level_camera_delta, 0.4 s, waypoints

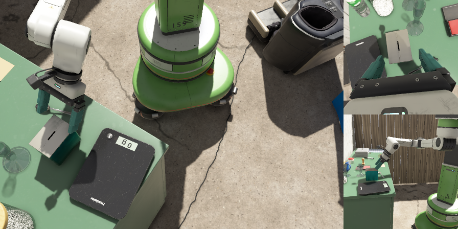R -297 800 347, -33 79 -52, -84 0 54, 94. Camera 917, 0 91 41, 100 0 0

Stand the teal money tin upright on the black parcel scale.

R483551467500500500500
